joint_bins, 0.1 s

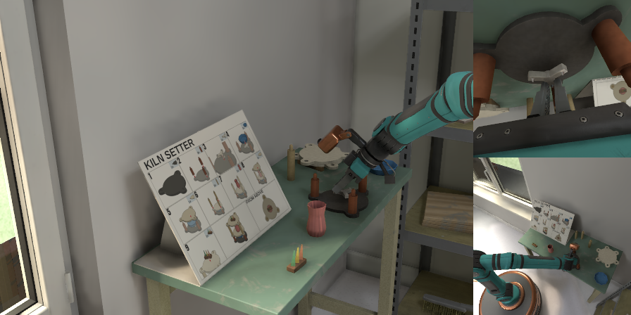R joints 9 3 119 48 45 -87, 712 13 43, 42 46 -78, -74 68 1, 10. Camera -683 848 789, 87 -33 -37, -37 -93 -3

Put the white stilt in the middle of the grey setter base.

128 129 129 129 127 127 1
